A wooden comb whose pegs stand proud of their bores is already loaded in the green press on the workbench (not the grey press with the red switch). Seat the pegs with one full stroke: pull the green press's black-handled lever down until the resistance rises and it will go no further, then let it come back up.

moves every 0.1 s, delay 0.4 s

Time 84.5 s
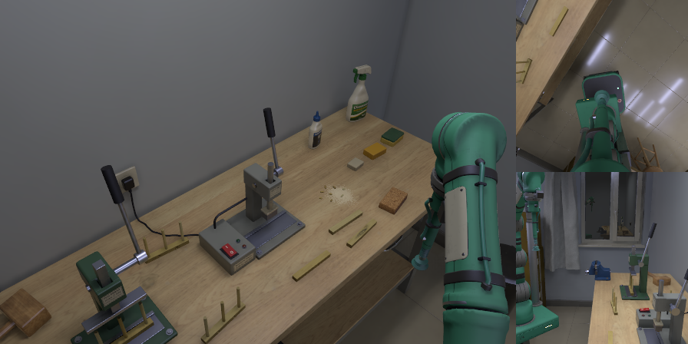C540 R583674384500600500600500494040e570650305

hold
R496498502501498501500
R488497505503496502500
R478496510504493504500
R468494514506489506500
R462494518508487508500
R458493520509487509500
R455493522509486510500
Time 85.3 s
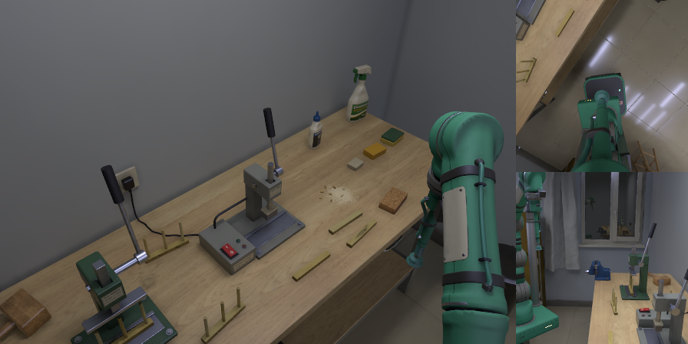C540 R580673386498600503600502498040e570650304

R454494522508486511500
R455495522508486512500
R455496523509487512500
R454496523510487512500
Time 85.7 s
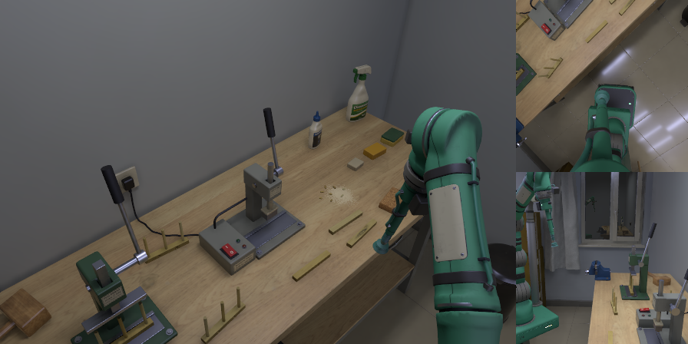C540 R562671394485598512598512518040e569650305

R454496523509487513500
R454496523509487513500
R454497523509488513500
R453498523509488514500
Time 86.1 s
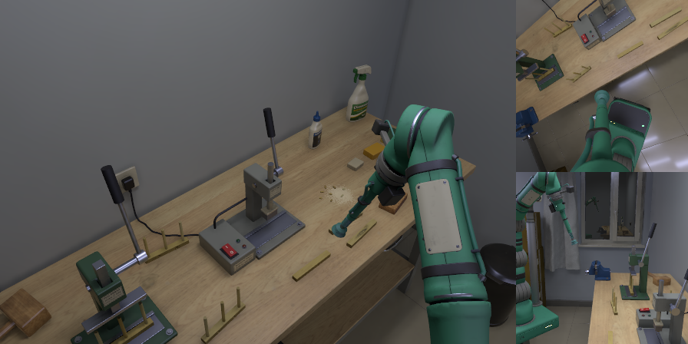C540 R542669403467593519589523540040e569650308

R453498524509488514500
R453498523509488514500
R453499522509489514500
R453499522509489515500
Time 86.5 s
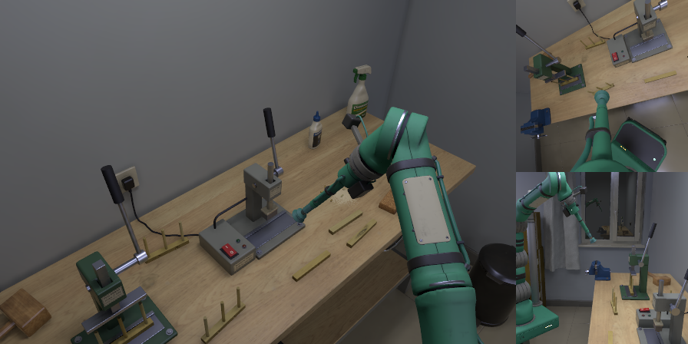C540 R521668413447582521574532559040e569650312

R452499521510489515500
R452500522510490515500
R452499521509491515500
R453499520509491515500
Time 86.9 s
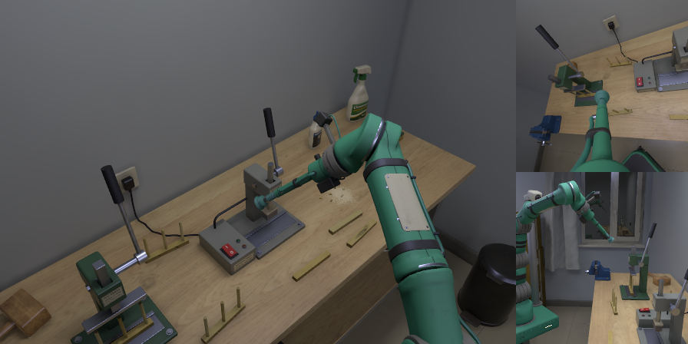C540 R499667423429568519555536575040e567652319

R452499518510491515500
R452499517511491515500
R452499516511492515500
R451499514510492516500
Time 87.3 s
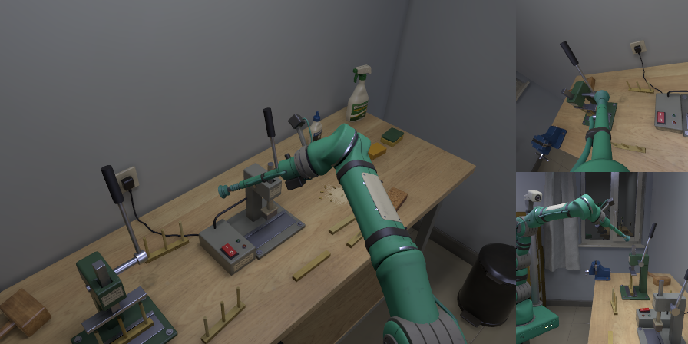C540 R478667432414549514535535587040e564654329

R451498512511493516500
R452498511511494516500
R452496507511494516500
R451497504512495515500
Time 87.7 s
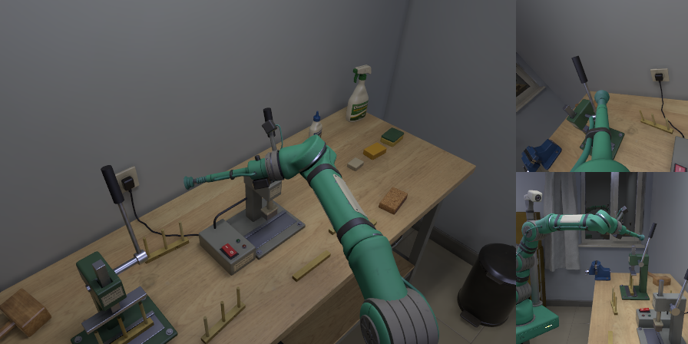C540 R456667439404528508515527595040e558659341

R451496501513497515500
R453494496510498512500
R454493493505499507500
R457493492502500504500
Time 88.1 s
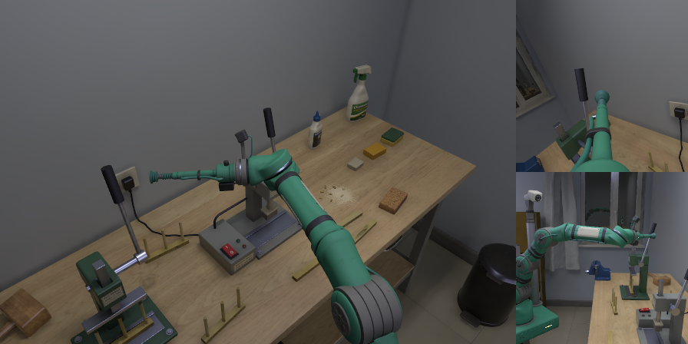C540 R434667444400506500501513599040e549667354

R462494492
R470494494
R479495496
R489497497
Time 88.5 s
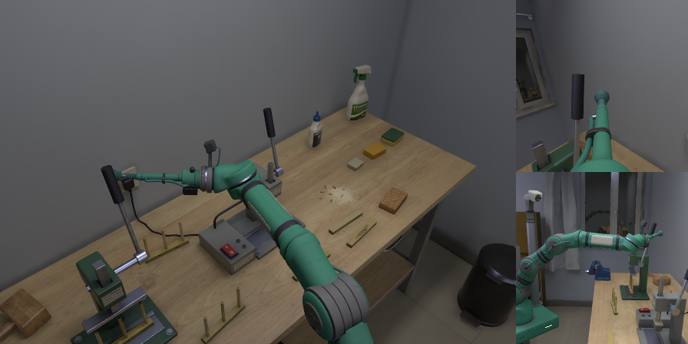C540 R413665442400493496496500600040e538676361

hold
hold
hold
hold
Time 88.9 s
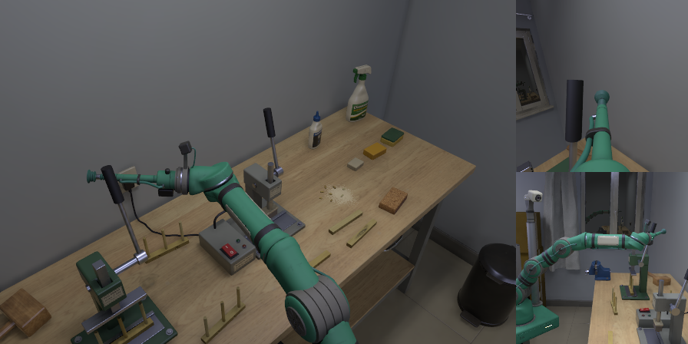C540 R400663440400492497497500600040e530681363

hold
hold
R502497498
R503497498
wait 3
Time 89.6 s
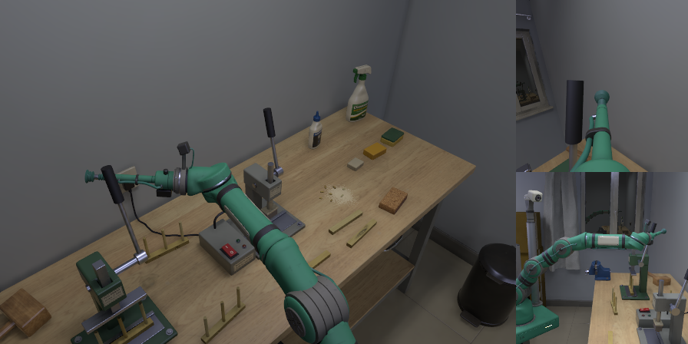C540 R400663440400491497497500600040e530681363

R506494493
R512491487
R516488482501499499500
R516491480500499498500
R518492475500498496500
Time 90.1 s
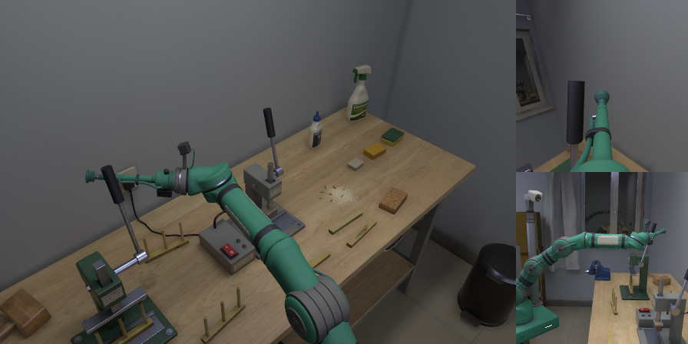C540 R400663440400491497497500600040e530681363

R522492469501497494500
R527495463501496492500
R530500459501495491500
R531505458502495490500
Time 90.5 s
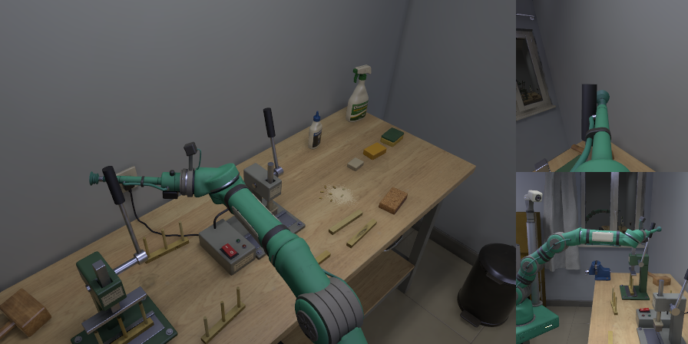C540 R406660434400492496496500600040e535674356

R530510460502495489500
R529515461501495489500
R528519462501495489500
R525520465501495491500
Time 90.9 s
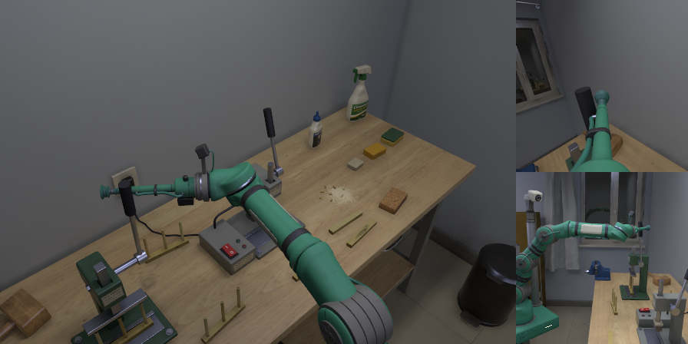C540 R417659419400502491491500600040e544664345

R522520469501496493500
R518519475501497494500
R514517480500498496500
R512516484
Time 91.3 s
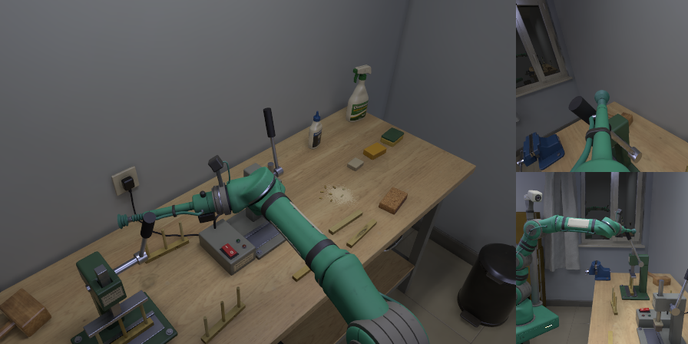C540 R430666403403517484484499599040e553658332

R511516485500500499500
R511516485
R510516486
R510516486
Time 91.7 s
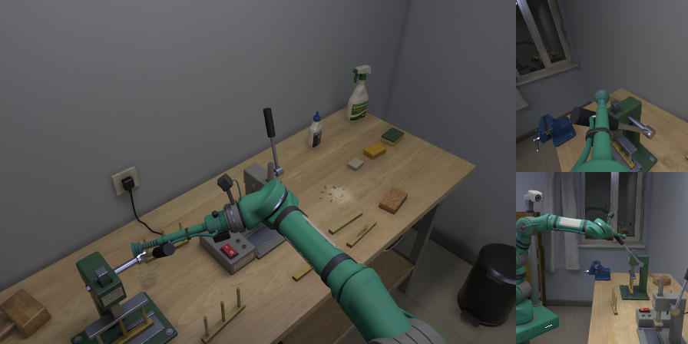C540 R437674392405525480480500598040e558655323

R509517486
R508516487
R507516488
R507515488
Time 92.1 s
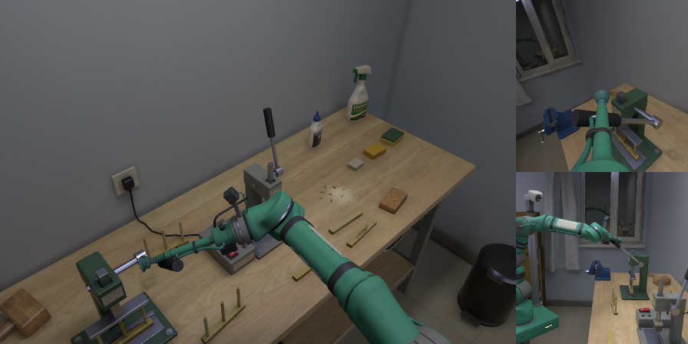C540 R441680387406526478478500597040e561655320

R507517487
hold
R502498496500500500500
R502497497
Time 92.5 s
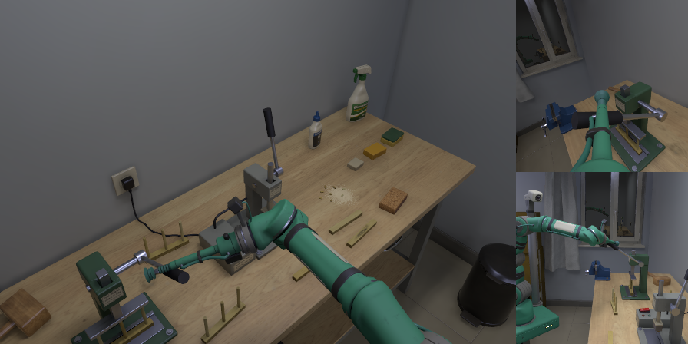C540 R443684385406527478477500597040e562654318

hold
hold
hold
hold
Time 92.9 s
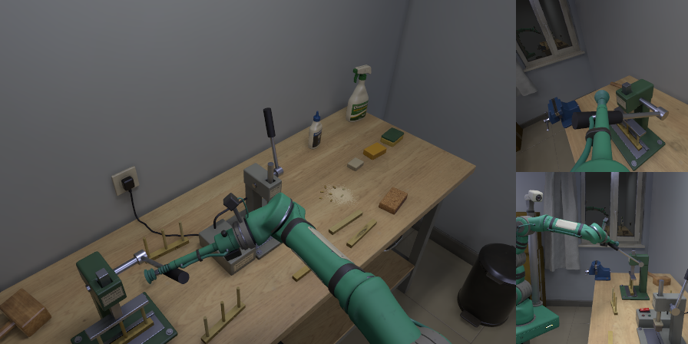C540 R444685384410534473471501596040e560655321

R501501501
R500500502
R500500502
R500499501
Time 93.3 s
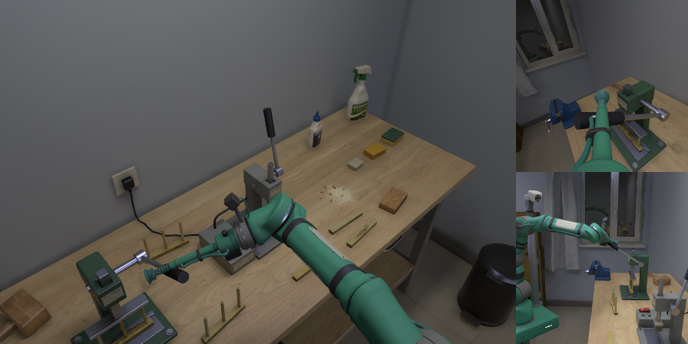C540 R444684384408531474473500596040e561655319

R498497503500502502500
R492490510499504504500
R486482518499506506500
R483475524499505505500
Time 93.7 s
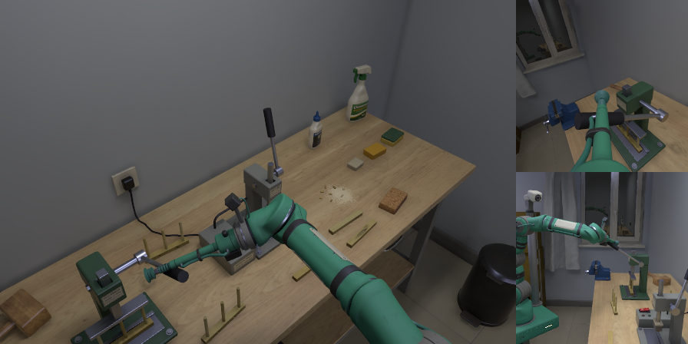C540 R443684384408530476474500597040e561655319

R481471528499503504500
R478471533499503506500
R476473535499504508500
R475475536499505510500
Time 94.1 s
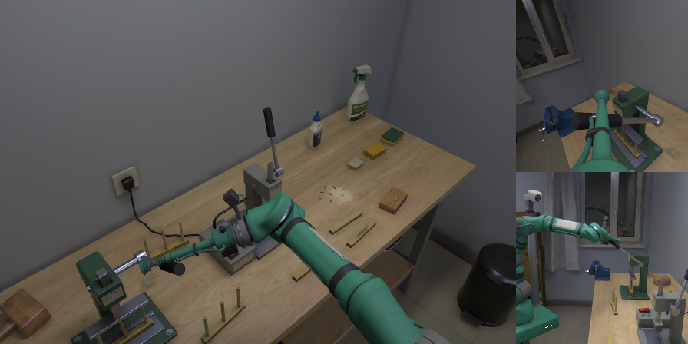C540 R440679388406526480479500598040e560655320

R474477537499506511500
R473481538499506511500
R472485538499506512500
R472489538499507512500
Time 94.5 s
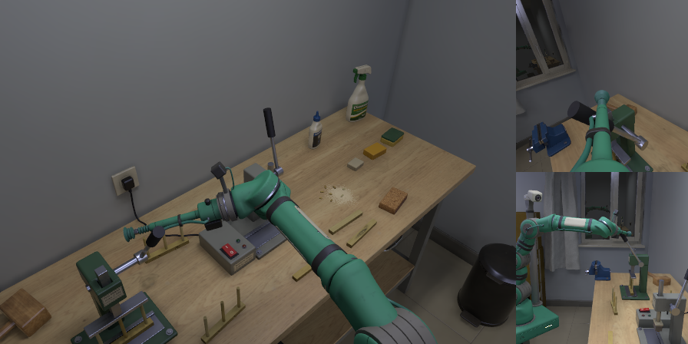C540 R431667401404520483482500598040e553658331

R474493535499506510500
R477497530499505509500
R480499526500504507500
R483501521500504506500
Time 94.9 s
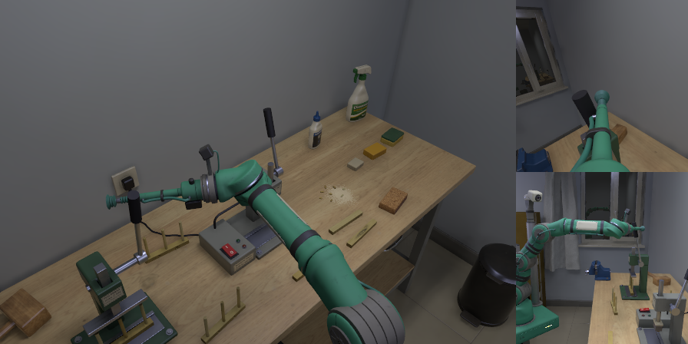C540 R418660417401506489489499599040e545664344

R487502519
R493503519500502503500
R502503520500502503500
R515503518
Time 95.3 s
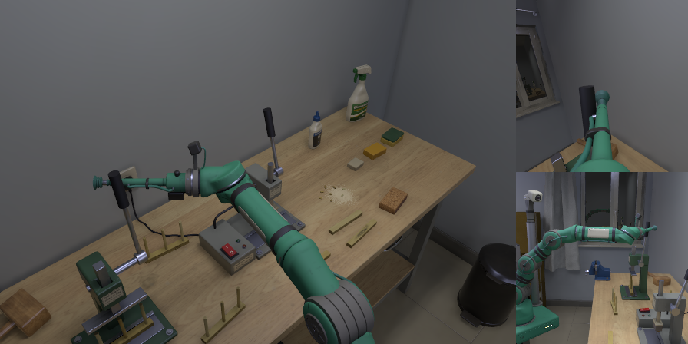C540 R408659431400495494494500600040e537672354

R525503513
R533503508
R539502505
R546502502
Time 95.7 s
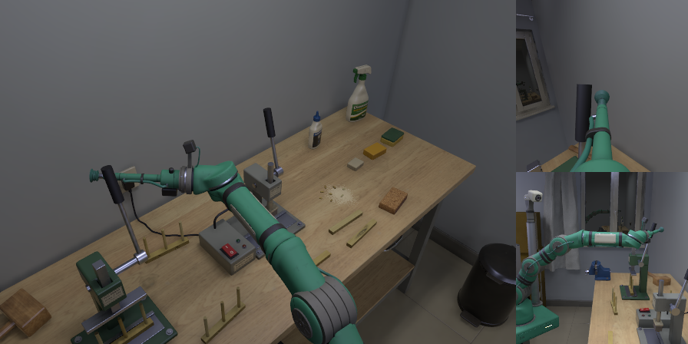C540 R404661439400491497497500600040e533679361

R551504501
R554504500
R551503500
R545502500
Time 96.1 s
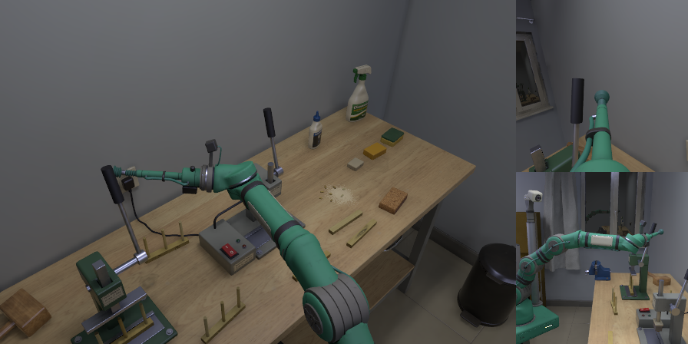C540 R418663444401490498498500600040e539676360

R536503500
R526501500
R516501500
R508499499
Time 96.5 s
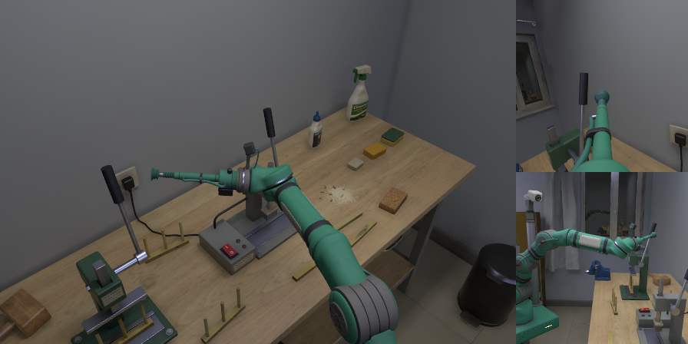C540 R440665444401490498498500600040e550670355

hold
hold
hold
hold
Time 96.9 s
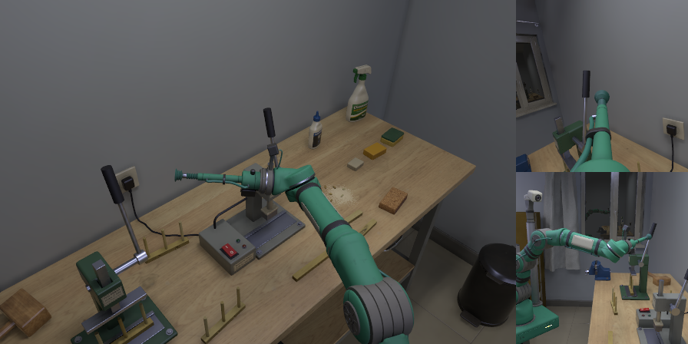C540 R452666445401490498498500600040e555669354

hold
hold
R500499499
hold
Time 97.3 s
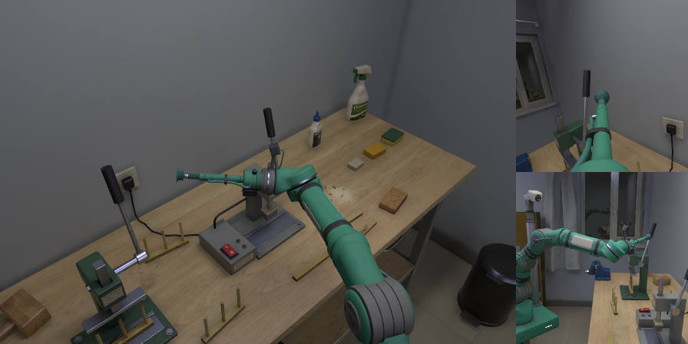C540 R452666445401490498498500600040e555669354

hold
R501498499
hold
hold
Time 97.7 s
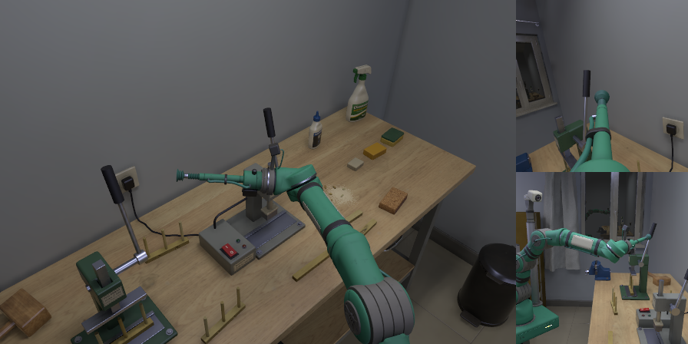C540 R452666445401490498498500600040e555669354

done
